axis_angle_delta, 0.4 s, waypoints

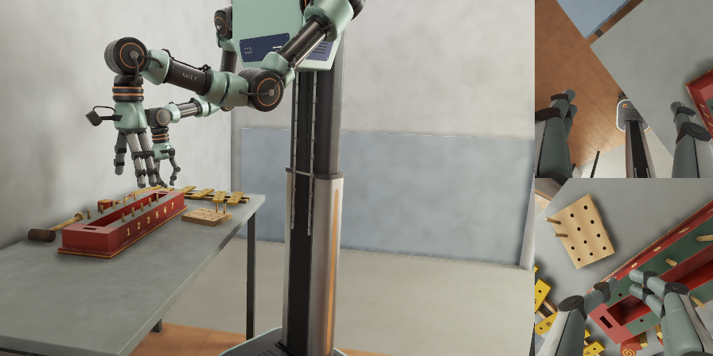R 269 -361 904, -10 7 -99, 99 5 -10, 14, tips 0 -16 146, 12 15 146, -12 15 146. L 601 154 1055, 0 0 -100, 0 -100 0, 126, tips 0 75 145, 12 -74 147, -12 -74 147. Base. Camera 923 969 1222, -63 -75 -20, -77 64 2

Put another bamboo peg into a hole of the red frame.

right position: -14.6 5.8 -1.5; rotation: 0.00 -0.84 0.55 11.7; gripper: 1.5; thumb: 0.0 0.0 0.0; index: 0.0 0.0 0.0; middle: 0.0 -0.1 0.0
left position: 0.0 0.0 0.0
base: 0.0 0.0 0.0
